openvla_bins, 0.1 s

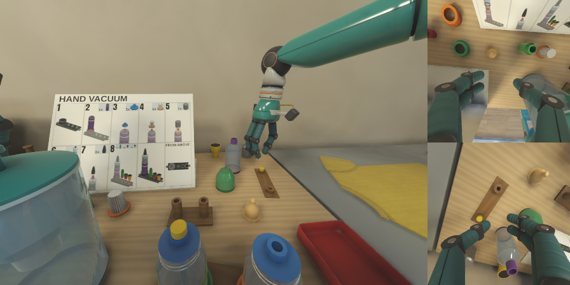R 140 24 430, -7 95 30, -83 11 -55, 28, tips 0 -23 146, 12 22 147, -12 22 147. L -392 16 234, -1 93 36, 99 -2 10, 50, tips 0 34 145, 12 -33 147, -12 -33 147. Base. Head -5 21. Camera 1063, 0 -94 -35

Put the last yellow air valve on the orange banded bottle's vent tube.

134 132 140 128 121 125 57 128 128 128 128 128 128 128 128 128 128 128 128 128 128 128 101 128 128 128 128 128 128 128 128 128 128 128 128 128 128
